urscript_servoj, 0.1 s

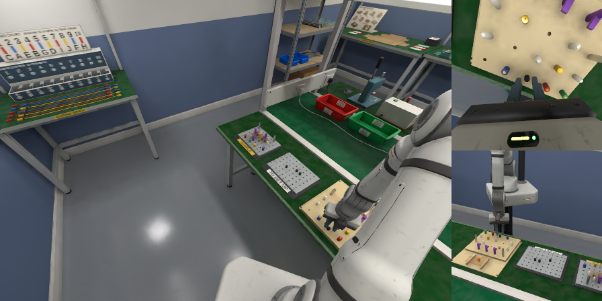R joints 21 39 130 -1 11 -10, 419 -139 796, -1 0 -100, -19 -98 0, 22. Torso joints 518. Base. Camera 0 175 1551, 66 22 -72, 31 -95 0
servoj([0.3692, 0.6803, 2.2743, -0.0090, 0.1958, -0.1702])
rq_move(205)
set_torso([0.518])
set_base([0.000, 0.000, 0.0000])

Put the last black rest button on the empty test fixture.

servoj([0.3682, 0.6846, 2.2725, -0.0157, 0.1937, -0.1634])
